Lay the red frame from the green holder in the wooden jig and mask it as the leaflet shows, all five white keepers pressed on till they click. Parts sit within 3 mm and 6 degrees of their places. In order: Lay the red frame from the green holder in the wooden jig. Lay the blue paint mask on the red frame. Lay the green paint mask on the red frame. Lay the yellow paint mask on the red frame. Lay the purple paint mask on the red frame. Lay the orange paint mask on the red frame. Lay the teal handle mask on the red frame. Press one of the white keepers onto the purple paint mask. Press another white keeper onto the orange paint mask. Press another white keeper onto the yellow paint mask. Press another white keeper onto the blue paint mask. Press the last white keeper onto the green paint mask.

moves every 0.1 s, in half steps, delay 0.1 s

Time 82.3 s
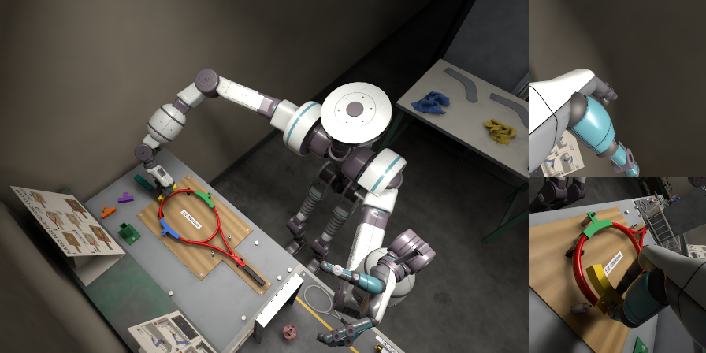C556 R394879469482594472587502450006t522539653i524576655m509556579e452772557 L548689294401485496501469595119t521514652i530370654m506370654e596803326

R500512500
R498524501501500498500
R498526501501502498500
R498522501
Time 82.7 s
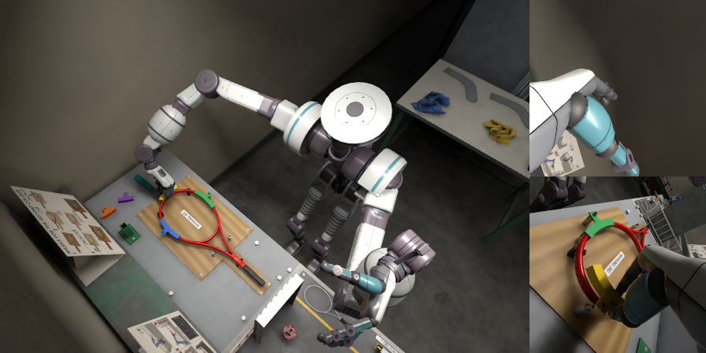C556 R394881469482594472587501450006t522539653i524576655m509556579e451772556 L548688294401485496501469595119t521514652i530370654m506370654e596803326

R500520500
R500518500
R500520500
R500520500
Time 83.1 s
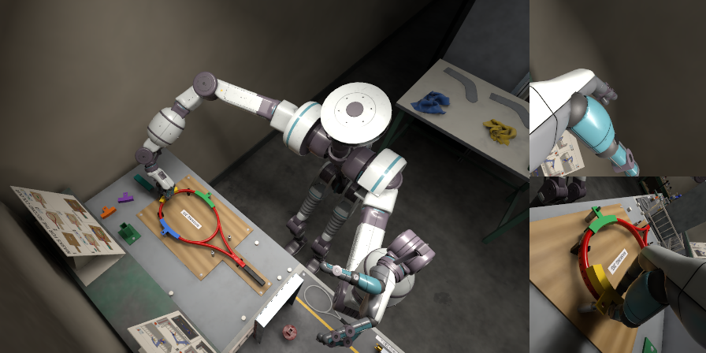C556 R394886469483595472586501449006t522539653i524576655m509556579e450773554 L548688294401485496501469595119t521514652i530370654m506370654e596803326

R500520500t499506499
R500518500
hold
hold
